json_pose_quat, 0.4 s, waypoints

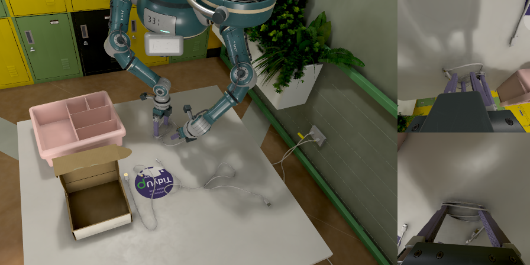R 200 50 763, 0 0 -100, -100 4 0, 74. L 236 143 794, -31 -50 -81, 79 -60 7, 30. Camera 1058 471 1762, -66 -19 -72, -38 92 10
{"right": {"position": [0.200, 0.050, 0.763], "rotation": [0.001, -0.693, 0.721, -0.001], "gripper": 0.074}, "left": {"position": [0.236, 0.143, 0.794], "rotation": [0.166, 0.857, 0.413, -0.260], "gripper": 0.030}}

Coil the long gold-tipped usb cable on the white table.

{"right": {"rotation": [-0.001, -0.689, 0.725, 0.000], "gripper": 0.078}, "left": {"position": [0.252, 0.183, 0.810], "rotation": [0.107, 0.705, 0.651, -0.261]}}
